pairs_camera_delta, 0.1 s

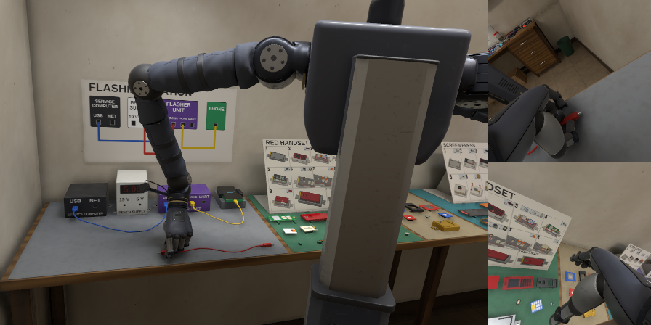R 479 -69 1232, -9 96 27, 18 -25 95, 96, tips 15 -12 123, 21 106 124, 4 106 125, -13 107 122, -28 104 102. L -220 268 988, -21 95 22, -30 -28 91, 1, tips 18 -34 106, 19 -56 108, 7 -45 64, -10 -43 57, -22 -41 51. Base. Camera 1341, 8 -96 -27

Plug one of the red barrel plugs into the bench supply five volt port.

R: position x=+0 y=+0 z=+0 | L: position x=+0 y=-8 z=-2 rotation rx=+0.0 ry=-0.1 rz=+0.1 grip=-1 thumb thumb_x=+2 thumb_y=-17 thumb_z=-10 index index_x=+4 index_y=+17 index_z=-11 middle middle_x=+0 middle_y=-1 middle_z=-1 ring ring_x=+0 ring_y=+0 ring_z=+0 little little_x=+1 little_y=+0 little_z=+1 | base forward=+0 left=+0 turn_left=+0.0
